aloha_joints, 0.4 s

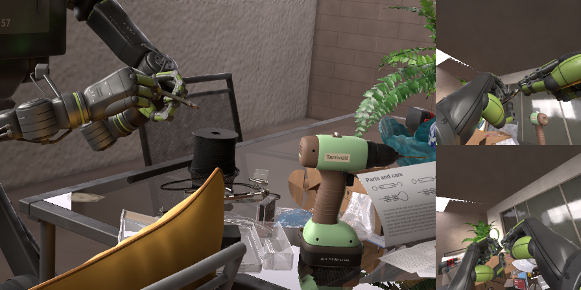R joints 23 18 -16 88 119 -39 -41, 537 -50 245, 17 97 -20, 69 3 72, 0, tips 15 46 122, 25 51 126, 4 45 122, -11 43 56, -22 42 51. L joints 53 9 -94 78 -66 -98 135, 562 3 227, 100 -6 -1, -3 -44 -90, 6, tips 18 -31 106, 18 -60 108, 6 -44 74, -10 -40 66, -22 -39 59. Torso joints 367. Camera 1436 -1062 481, -57 78 -24, 80 60 7
[0.917, 0.155, -1.637, 1.362, -1.150, -1.716, 2.348, 0.06, 0.018, -0.031, 0.106, 0.018, -0.060, 0.108, 0.006, -0.044, 0.074, -0.010, -0.040, 0.066, -0.022, -0.039, 0.059, 0.399, 0.306, -0.274, 1.530, 2.073, -0.678, -0.713, 0.00, 0.015, 0.046, 0.122, 0.025, 0.051, 0.126, 0.004, 0.045, 0.122, -0.011, 0.043, 0.056, -0.022, 0.042, 0.051, 0.367]

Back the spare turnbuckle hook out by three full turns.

[0.917, 0.155, -1.637, 1.362, -1.150, -1.716, 2.348, 0.00, 0.018, -0.036, 0.106, 0.019, -0.052, 0.108, 0.006, -0.044, 0.074, -0.010, -0.040, 0.065, -0.021, -0.039, 0.060, 0.399, 0.306, -0.273, 1.530, 2.074, -0.678, -0.714, 0.00, 0.018, 0.061, 0.116, 0.021, 0.039, 0.121, 0.005, 0.041, 0.120, -0.011, 0.043, 0.056, -0.021, 0.041, 0.051, 0.367]
